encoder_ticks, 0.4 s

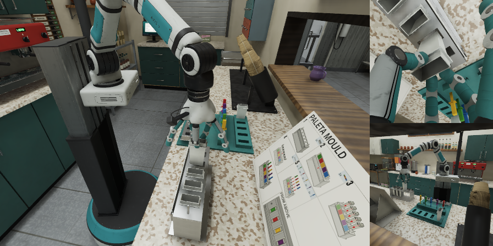R joints 47 31 91 3 57 -125, 463 -419 205, 3 2 -100, 24 97 3, 24, tips 0 -20 146, 90 -29 145, 11 16 146, -11 16 147, -89 -29 145. Torso joints 792. Base. Camera 403 -874 561, 3 84 -54, 100 -4 0
2584,2400,3088,2077,2697,630,24,0,-20,146,90,-29,145,11,16,146,-11,16,147,-89,-29,145,792,0,0,2048

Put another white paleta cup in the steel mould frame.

2584,2453,3107,2079,2624,625,8,0,-11,142,90,-29,145,10,6,141,-11,8,143,-90,-29,145,792,0,0,2048
